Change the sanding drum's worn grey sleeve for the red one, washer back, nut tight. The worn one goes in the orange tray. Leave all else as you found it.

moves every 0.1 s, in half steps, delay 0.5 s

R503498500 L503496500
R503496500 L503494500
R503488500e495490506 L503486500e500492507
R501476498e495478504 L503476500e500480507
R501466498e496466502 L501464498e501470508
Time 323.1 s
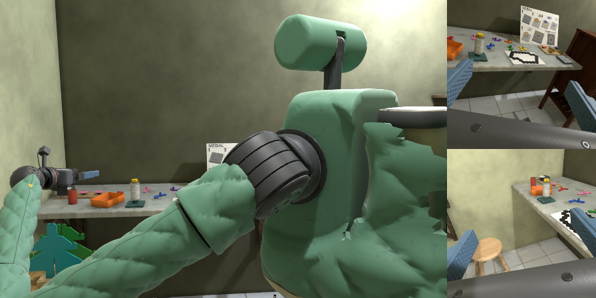C508 R542577612403507524523485596110e649661526 L380566546536509593593495464110e406607387

R503458500e496460505 L502458497e501462508
R503448500e496456512 L504448498e498456509
R503444500e497454518 L503442500e496452509
R503448500e498456513 L502448501e497456510
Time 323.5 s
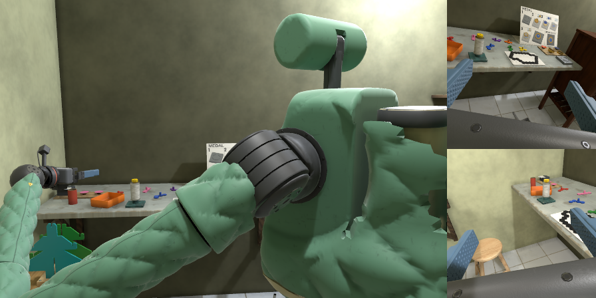C508 R542576612403507524523485596110e649660526 L380565546536509593593495464110e406607387

R503452500e497456510 L501450498e498458509
R501456498e496458505 L503454500e501460508
R502456497e495458504 L501454498e500460507
R502454497e496458505 L503454500e501460508
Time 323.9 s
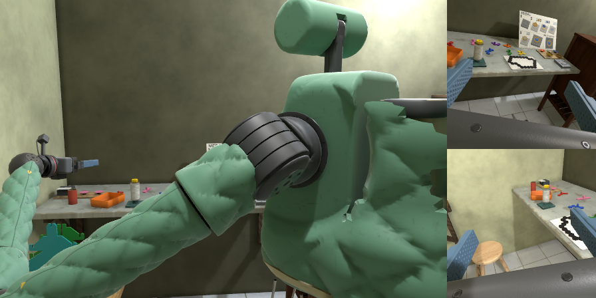C508 R542565612403507524523485596110e649649527 L380554546537509593593495464110e406596387

R503456500e496456505 L502454497e500460507
R503458500e496458505 L504456498e500460507
R503454500e494458508 L503454500e498460509
R503454500e495458506 L503454500e500460510
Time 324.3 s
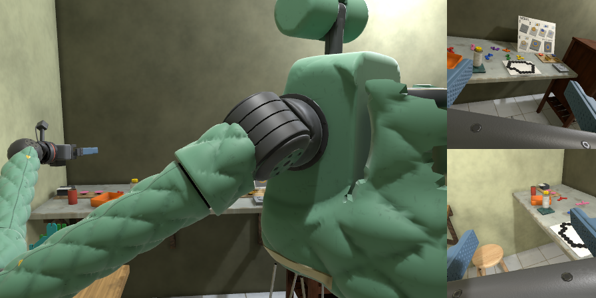C508 R542557612403507524523485596110e649642528 L380546546536509593593495464110e406589387

R503458500e496458505 L501456498e500460510
R501456498e496458505 L501454498e498460509
R501456498e495458506 L503454500e500460510
R503454500e497456508 L503454500e500458510
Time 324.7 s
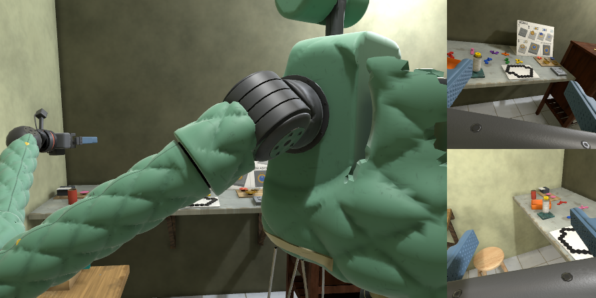C508 R542547612403507524523485596110e649633527 L380537546536509593593495464110e406580387

R503454500e495458506 L503454500e498458509
R504454498e495458506 L501452498e498458509
R504456498e495458506 L504454498e500460510
R503458500e496458505 L504456498e501462508
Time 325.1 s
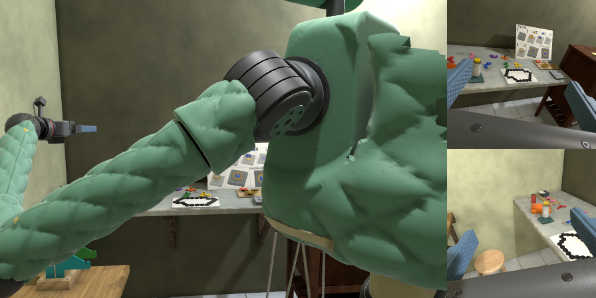C508 R542538612403507524523485596110e649624527 L380528546536509593593495464110e406571387

R503462500e494460501 L503462500e501464508
R503470500e496462495 L501468498e503466510
R501482498e497476498 L501482498e503480510
hold
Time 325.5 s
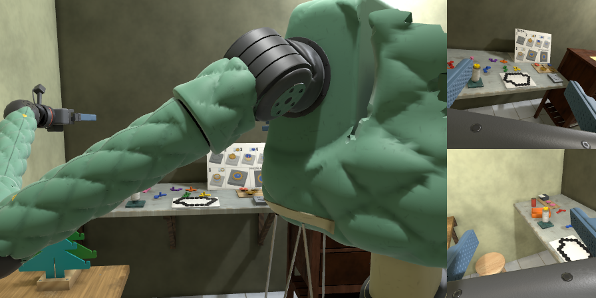C508 R542529612403507524523485596110e649615528 L380518546536509593593495464110e406562387

R503496500 L503496500
hold
hold
hold
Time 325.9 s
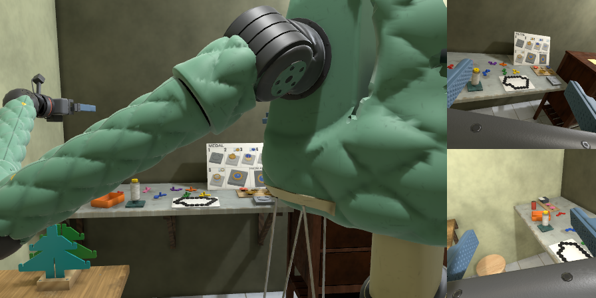C508 R542523612403507524523485596110e649607526 L380512546536509593593495464110e406553387

R488500489493496502500 L504502491496500499500
R468506476488490503500 L503508482488500499500
R443512462479480504500 L499516472478500496500
R424518451472474504500 L498524463472500494500
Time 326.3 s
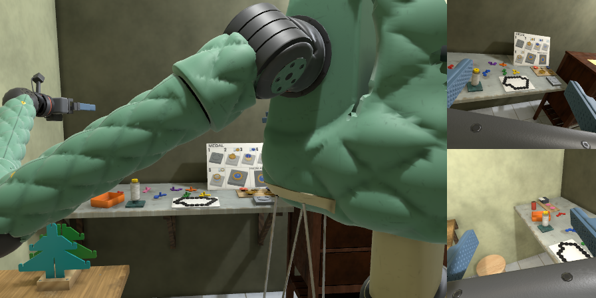C508 R542522612403507524523485596110e649606526 L380511546536509593593495464110e406552387

R407524441468468503500 L498530456466500492500
R399526435467466498500e446508542 L498534453462496491500
R394528431468464493500e442504554 L496534449460492493500
R399528432471464488500e443500562 L498534449460490493500
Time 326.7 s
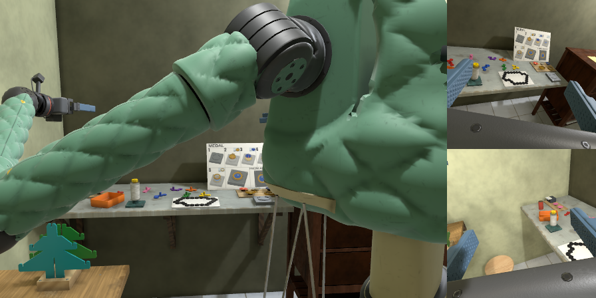C508 R535524608402507516516493599110e647606527 L380514543537516592593491464110e405549383

R398530433475464484500e439494572 L498534449460488493500
R401530436480468480500e435490576 L497532450462486494500
R399532435485470474500e426486582 L498532449461482496500
R402532437489472472500e421482583 L497532448461480496500
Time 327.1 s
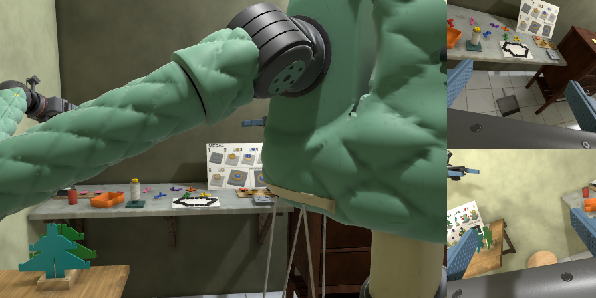C508 R516529597400508494496514599110e640608532 L379520535536535587593478470110e402540376

R402532437494474468500e413476583 L496530449464478495500
R401534439496478465500e403474580 L497534448465474496500
R400534440502482461500e391470576 L495532446466472499500
R403534443507488460500e384468568 L495532446466470499500
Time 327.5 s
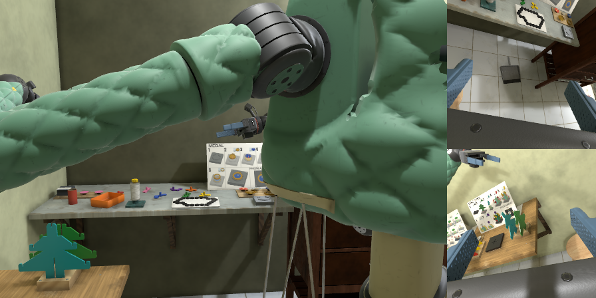C508 R494536583407517468475533591110e628607544 L377528524531556577594467487110e400529366

R405534444513492460500e378466559 L495530446468468499500
R402536444516496459500e369462552 L496532445469466502500
R402534447522502461500e367458541 L495530446470464503500
R403532450526506462500e363456530 L495530446472462504500
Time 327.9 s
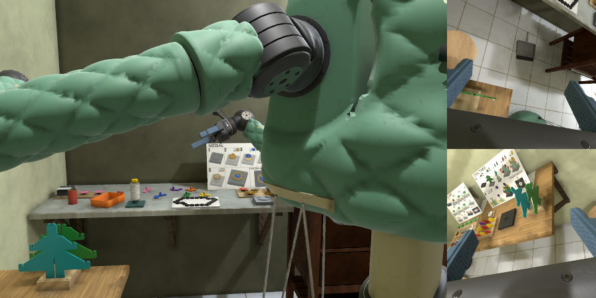C508 R472544570420535452469545584110e612603560 L376536513520574564593464513110e400521359

R400532450529512462500e357452518 L495530444474458505500
R400532453532518464500e360450507 L493530442477458508500
R404530455534522468500e364448495 L493530442478456509500
R405528457536524472500e367446491 L495530444480456510500
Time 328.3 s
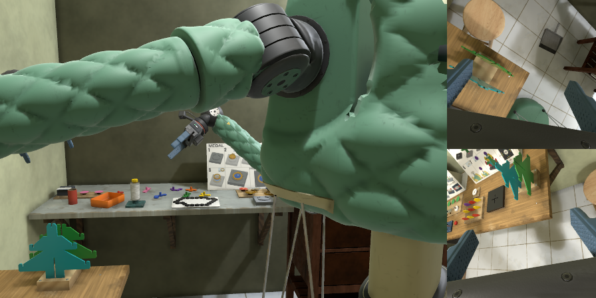C508 R448553557438564454480544587110e582595574 L373545500504588547585472545110e401514353

R416524462534524478500e386432509 L496526449482460511500
R428518469533522482500e401416529 L496522455484462511500
R452510481526518489500e428420533 L498514469491472508500
R471506488515512494500e451438526 L503508480495482506500
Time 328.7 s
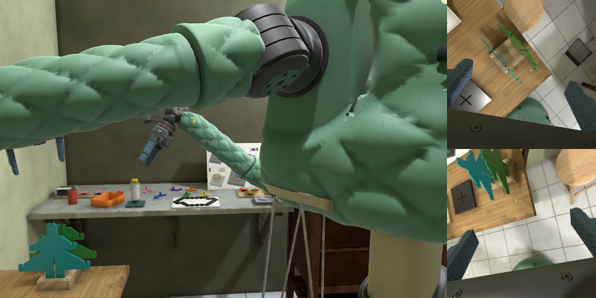C508 R428560548453584473497529596110e560587577 L371551490490594532570484570110e402512349

R488502493507506498500e471464516 L504502488496490505500
R498496499
hold
hold
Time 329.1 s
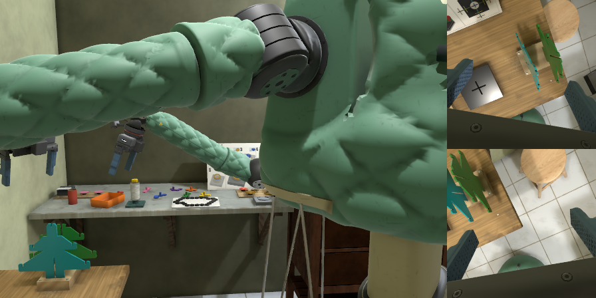C508 R411565540465594501516505599110e537573579 L369557479476596516547497588110e403511347

hold
R503498500
R504496501 L504496501
R507496500
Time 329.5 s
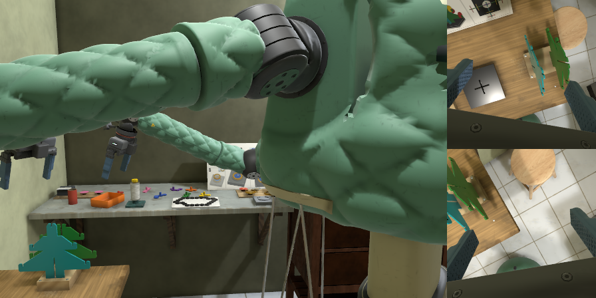C508 R408566539467594507520500598110e531565583 L369558477473595512542500591110e404511346

L506494502
R504496501
hold
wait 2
B502499499
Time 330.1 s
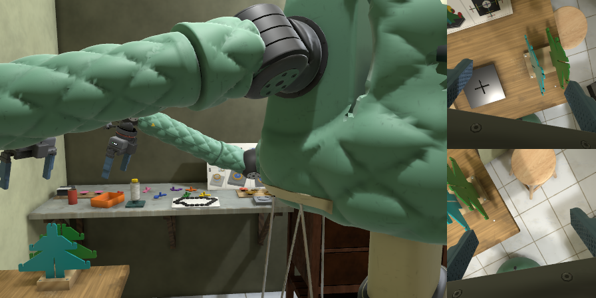C508 R408566539467594507520500598110e531565584 L369558477473595512542500591110e404511346

B504499498
B506499498
B509498497
B511497496
B513496496
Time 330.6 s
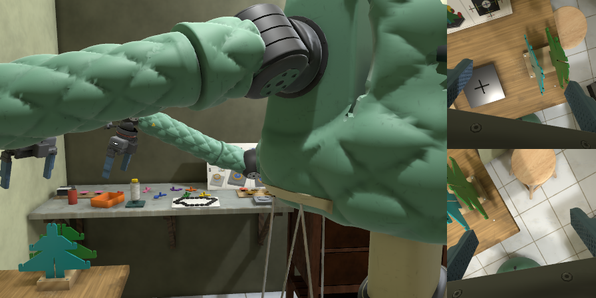C508 R408566539467594507520500598110e531565584 L369558477473595512542500591110e404511346

B515496495
B517495494
B519495493
B521494493
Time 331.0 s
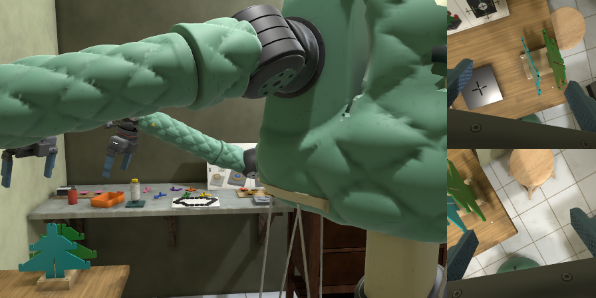C508 R407566542467594507521500598110e531565586 L368558481473595513542500591110e401511349

B523494492
B525493491
B526493491
B528492490
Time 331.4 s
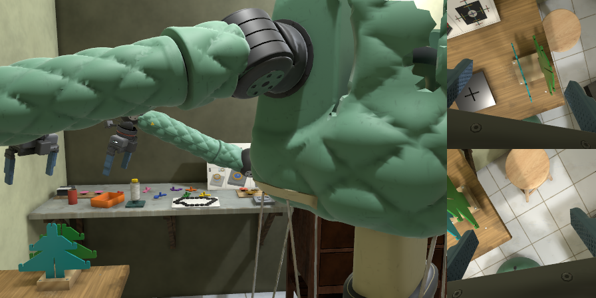C508 R405566550467594507522500598110e530565592 L365558489473595513544500590110e396511357

B529492490
B530491490
B532491489
B532491488
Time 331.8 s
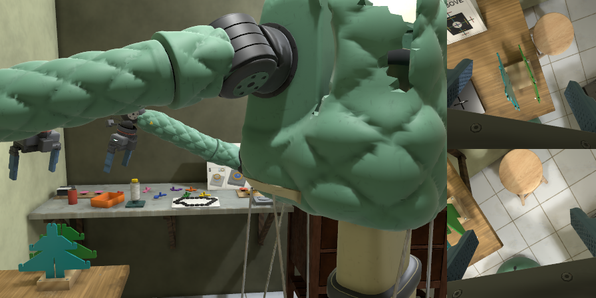C508 R402566562468594508524500597110e527565601 L361558502474595514546500589110e389511369

B533491488
B534490488
B536490488
B536490487
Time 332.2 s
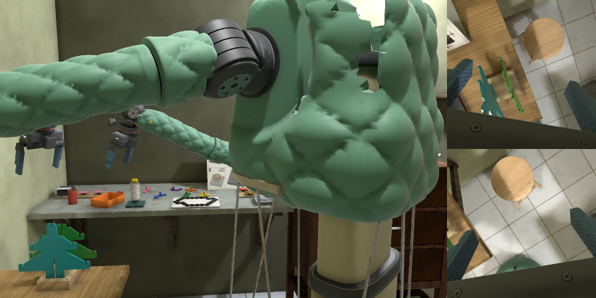C508 R399566577468594509527500596110e525565613 L356558519474595514548500587110e380511385

B536490487
B536490488
B536490488
B536490487
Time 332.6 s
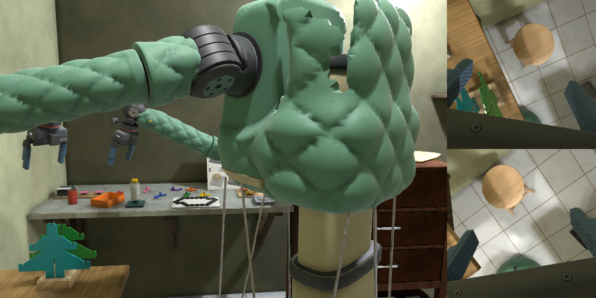C508 R396566595468594510530500595110e523565626 L350558538474595515551500586110e370511404

L504496498 B536490487
B535490488
B535490488
B534490488
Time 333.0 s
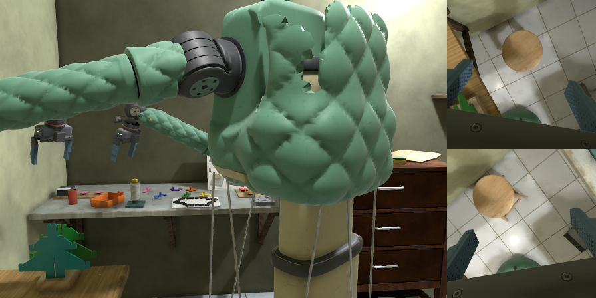C508 R393566615469594511534500594110e521565641 L345558560475595516555500584110e360511424

B533490488
B532491488
B532491489
B530492490
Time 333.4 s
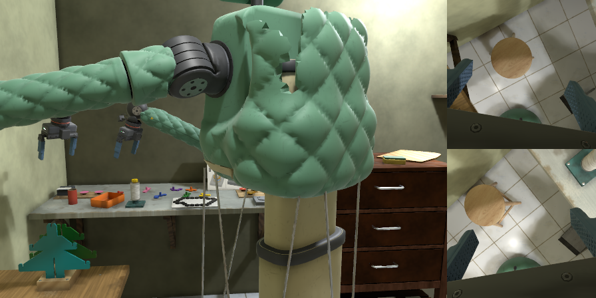C508 R390566634469594512537500593110e520565656 L341558580476595517558500582110e351511445

B529492490
B528492490
B526493491
B524493491
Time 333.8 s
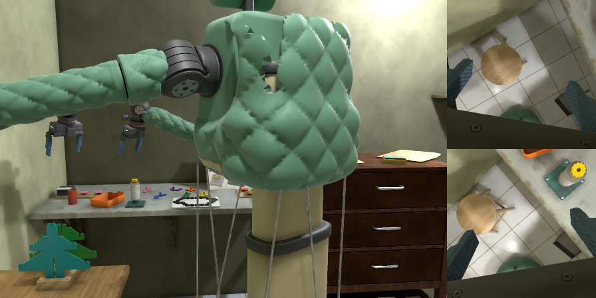C508 R389566653469594514540500591110e519565670 L338558601476595518560500580110e343511465

B522494492
B521494493
B519495493
B517495494
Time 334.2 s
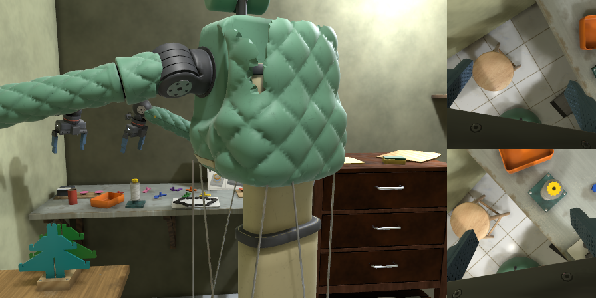C508 R388566669470594514543500590110e519565682 L336558618477595519563500578110e337511482

B515496495
B513497496
B510497496
B508497497
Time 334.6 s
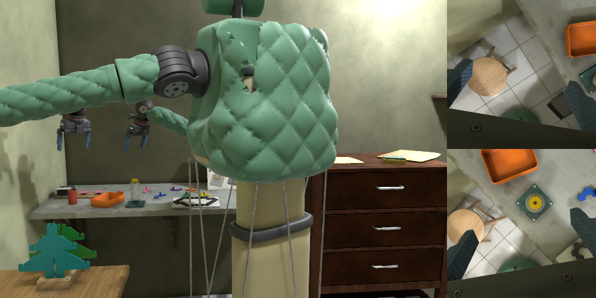C508 R388566683470594515545500589110e519565693 L334558633477595519565500576110e331511499

B506498498
B504499499
hold
hold
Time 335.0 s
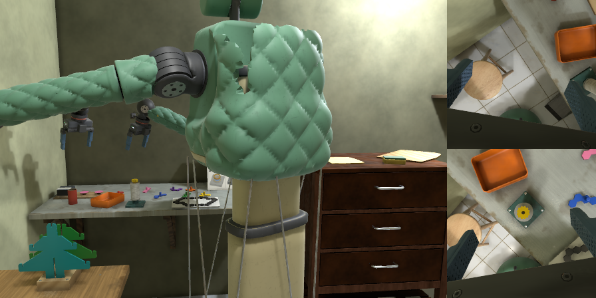C508 R388566690470594516547500588110e519565698 L334558641477595519566500575110e329511505

hold
hold
hold
R502520497492518497460e489488504
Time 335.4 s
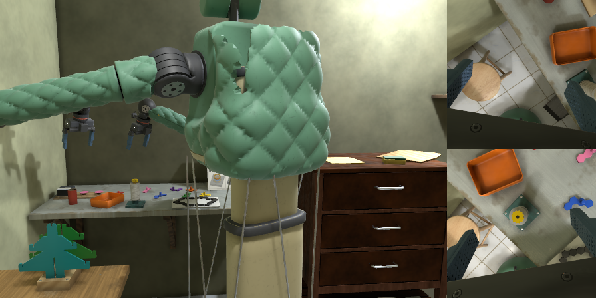C508 R389566693470594516547500588110e519565700 L334558645478595520566500575110e328511509

R499546492482540494460e488478513
R495576486472566487460e482464521
R496596485469584484460e471474508
R498600483472592481480e465486494
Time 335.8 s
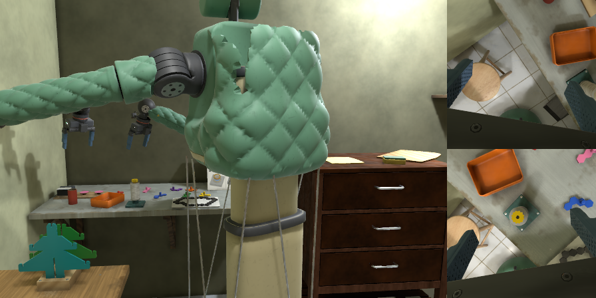C508 R388566693470594516547500588110e519565700 L333558645478595520566500575110e328511509

R499598482476596479500e458514469
R500580487482598484500e464516471
R501566488489600492500e472526467
R501550498495600496500
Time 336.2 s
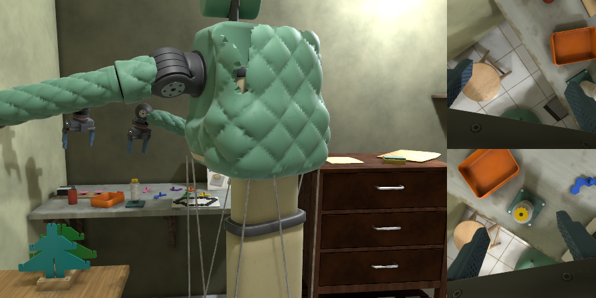C508 R388576692479597512570507572070e518561703 L334558645478595520566500575110e328511509

R501548496497596498500e484534461
R502542497498578499500e487514480
R503530500500556500500e490508487
R504516501502530501500
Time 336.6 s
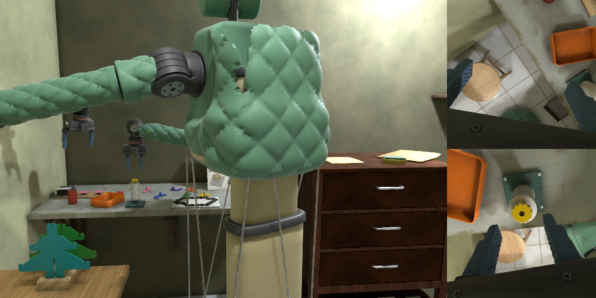C508 R386598689498600501600502500050e512564699 L333558645478595520566500575110e328511509

R503504500502512501500
hold
hold
hold
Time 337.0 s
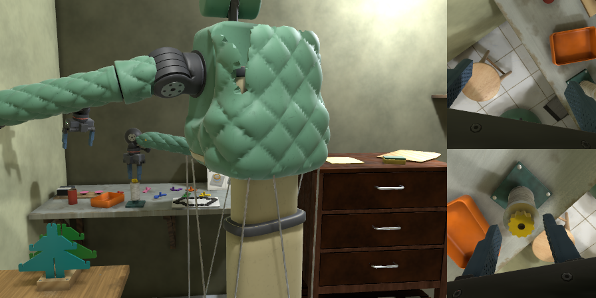C508 R386607688500600499584500445050e512569694 L334558645478595520566500575110e328511509

hold
hold
R503494500
hold
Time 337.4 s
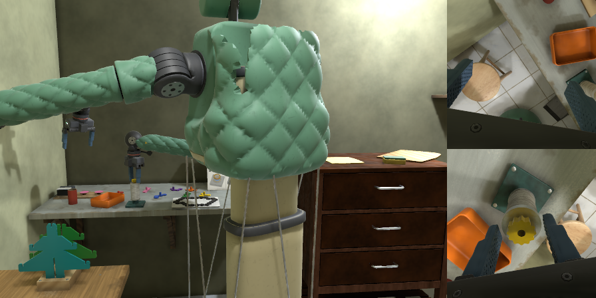C508 R386610688500600500575500434050e512570693 L333558645478595520566500575110e328511509

R503496500
hold
hold
R503498500
R503498500498500499472
R503498500
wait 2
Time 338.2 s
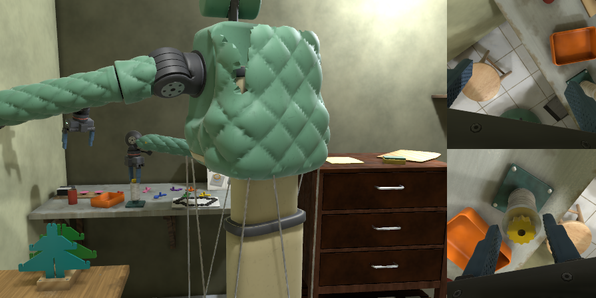C508 R386609688500600500575500434050e512570693 L333558645478595520566500575110e328511509

R503496500500492500500
R503496500500452500500
R503496500500408500490
R503496500500386500500
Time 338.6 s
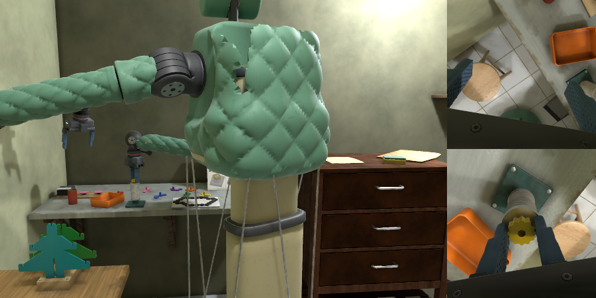C508 R386610688500600499575499434030e512570693 L333558645478595520566500575110e328511509

R503496500500380500500
R503496500500382500500
R503496500500382500500
R504496498500382500500e486458522
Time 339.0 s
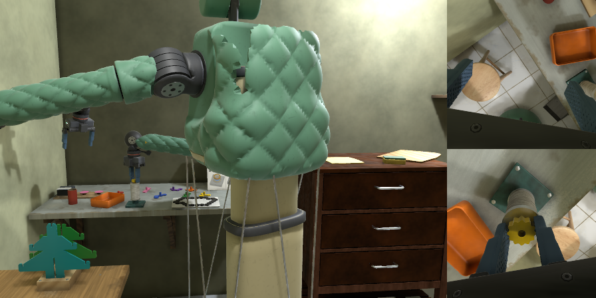C508 R386610688500600499588499453030e512568695 L333558645478595520566500575110e328511509

R504496498499382502500
R504494498499380502500
R504494498499380502500
R506494499499380502500
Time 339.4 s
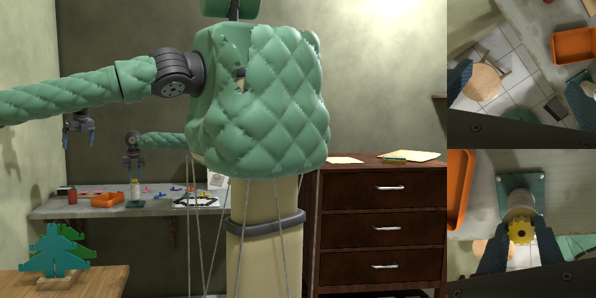C508 R386610688501600500593500536030e512557703 L333558645478595520566500575110e328511509

R504494501499382502500
R504494501500382500500
R504494501500382500500
R504494501500380500500e481470506
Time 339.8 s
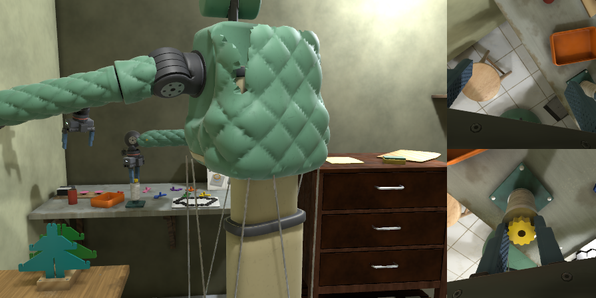C508 R386610688501600500533500594030e511548709 L333558645478595520566500575110e328511509

R504494501498378499500
R504494501498384499500
R504492501500384500500
R503492502500388500500
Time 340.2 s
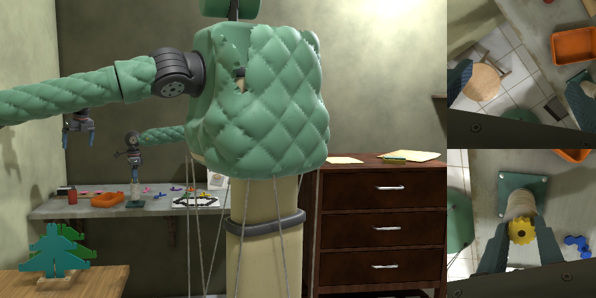C508 R386609688500600500451500587030e510539714 L333558645478595520566500575110e328511509

R503492502500388500500
R503492502500386500500
R503492502500388500500
R503492502500418500500
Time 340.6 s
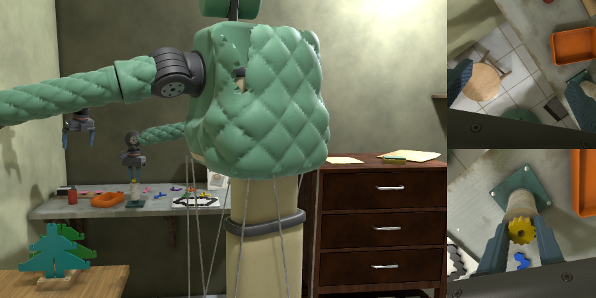C508 R386609688500600500402500519030e508532716 L333558645478595520566500575110e328511509

R502492501500464500500
hold
hold
R503496500500500500500
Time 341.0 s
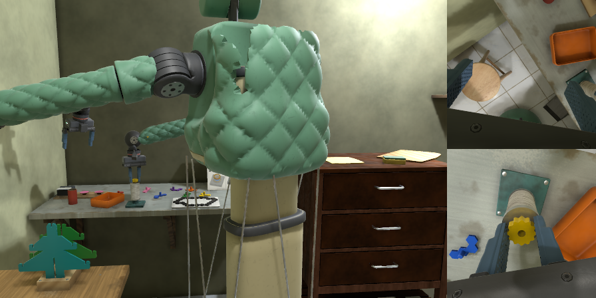C508 R386609688500600500419500441030e506525718 L333558645478595520566500575110e328511509

hold
hold
hold
hold
R503496500500500500512
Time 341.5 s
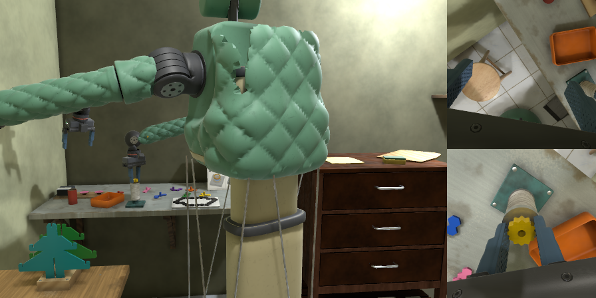C508 R386609688500600500437500422030e506522719 L333558645478595520566500575110e328511509

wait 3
R503496500500524500500
R503494500501568498500
R502494501501600498500
R503496500500612500500
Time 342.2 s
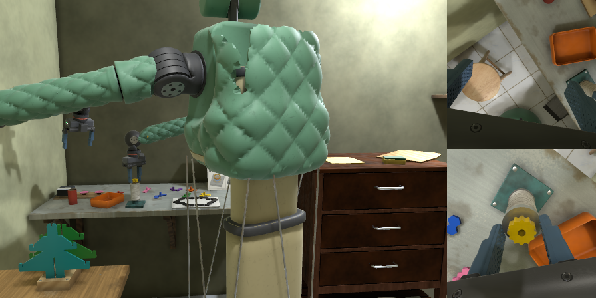C508 R386609688500600499437500422042e506522719 L333558645478595520566500575110e328511509

R503498500502614501500
R503498500502614501500
R503496500500618500500
R506498499500616500500
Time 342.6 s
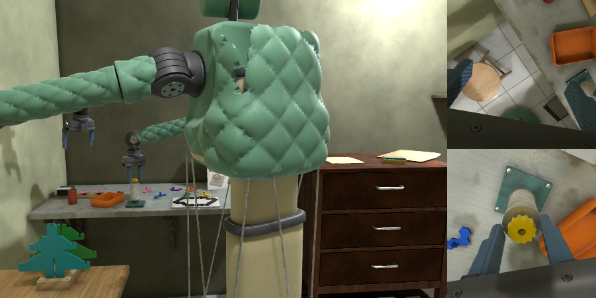C508 R386609688501600500416501445042e506523719 L333558645478595520566500575110e328511509

R503498500500618500500e498544479
R502500497502618501500
R502498497502618501500
R503496500500618500500
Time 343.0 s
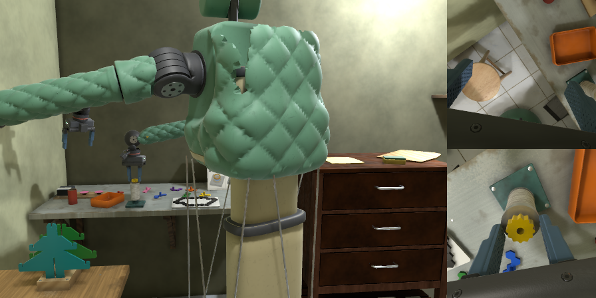C508 R386609688500600500403500525042e507529717 L333558645478595520566500575110e328511509

R503498500500620500500
R503500500501618498500
R501498498501614498500
R503496500502618501500e493548470
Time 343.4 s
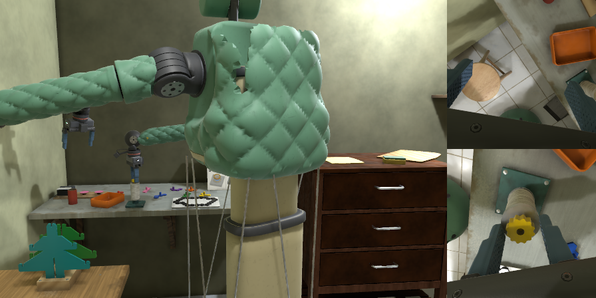C508 R386609688500600500455500589042e509536715 L333558645478595520566500575110e328511509

R504498498502618501500
R504498498500616500500
R503496500500620500500
R503498500501616498500
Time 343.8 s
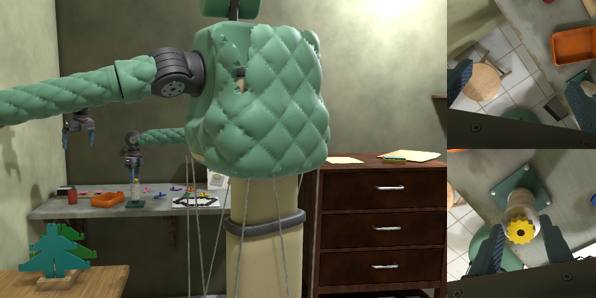C508 R386609688501600500539500592042e511544711 L333558645478595520566500575110e328511509

R501498498501616498500
R501498498502618501500e486550452
R503498500502602501480
R504498498500558500500
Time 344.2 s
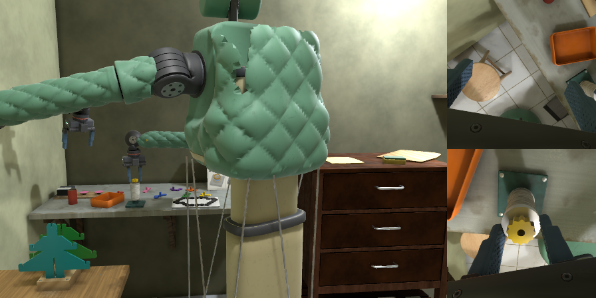C508 R386609688500600499595500531042e512554706 L333558645478595520566500575110e328511509

hold
hold
hold
hold
